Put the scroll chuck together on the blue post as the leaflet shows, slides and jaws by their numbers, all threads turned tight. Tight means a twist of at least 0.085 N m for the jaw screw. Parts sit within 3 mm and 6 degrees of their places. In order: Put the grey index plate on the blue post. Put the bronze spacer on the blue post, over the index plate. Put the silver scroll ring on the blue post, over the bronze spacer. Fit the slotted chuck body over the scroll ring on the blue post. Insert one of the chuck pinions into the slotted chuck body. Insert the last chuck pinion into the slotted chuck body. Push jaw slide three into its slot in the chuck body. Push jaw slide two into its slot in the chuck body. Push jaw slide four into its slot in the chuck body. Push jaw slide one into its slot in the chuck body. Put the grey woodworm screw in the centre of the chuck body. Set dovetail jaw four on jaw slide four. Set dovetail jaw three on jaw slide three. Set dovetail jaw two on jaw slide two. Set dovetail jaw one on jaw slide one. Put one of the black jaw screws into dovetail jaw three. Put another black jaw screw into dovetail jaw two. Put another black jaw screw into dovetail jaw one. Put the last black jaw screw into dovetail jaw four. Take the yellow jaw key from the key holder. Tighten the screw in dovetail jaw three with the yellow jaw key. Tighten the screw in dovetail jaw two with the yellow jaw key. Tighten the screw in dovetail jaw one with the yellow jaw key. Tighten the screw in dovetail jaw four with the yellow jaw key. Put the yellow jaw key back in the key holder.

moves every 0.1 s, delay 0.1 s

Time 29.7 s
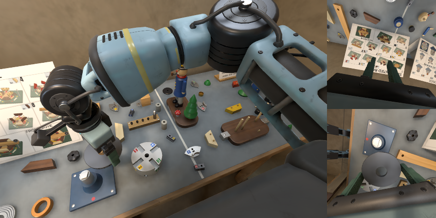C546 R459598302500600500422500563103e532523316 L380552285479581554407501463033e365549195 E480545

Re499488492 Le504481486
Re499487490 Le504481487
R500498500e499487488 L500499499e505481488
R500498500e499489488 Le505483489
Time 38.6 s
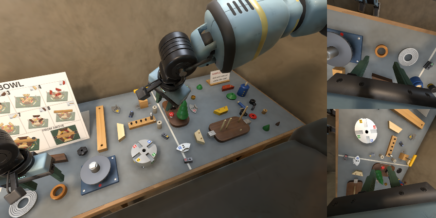C546 R507584341486593534425468557032e588510319 L410627288500600500407500464068e370576221 E480545

R545478527507500501500 L500500500
R544478527507500502500e547509478
R544478527507500502500e545513477
R544478527507500502500e542524479
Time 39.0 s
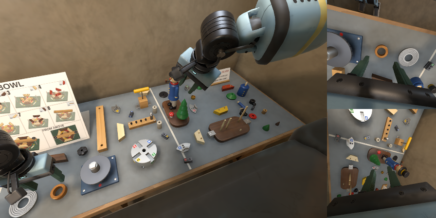C546 R526574353482589543426459553032e610514310 L410627289500600501407500464068e370576221 E480545

R545479527507501502500
R545477527507501502500
R540481523506500502500
R532486519505500501500
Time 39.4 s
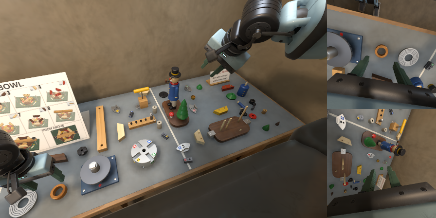C546 R545565364479583551428452549032e624525301 L410627289500600500407500464068e370576221 E480545

R521497513503501501500
R510506507502501500500
R503507503501500500500
hold
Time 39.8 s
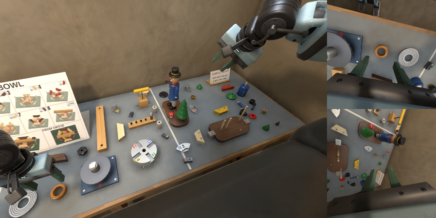C546 R551566368479582554428450548032e628529299 L410627288500600500407500464068e370576221 E480545

hold
hold
L502513497
L505525494
L505530494499500500500
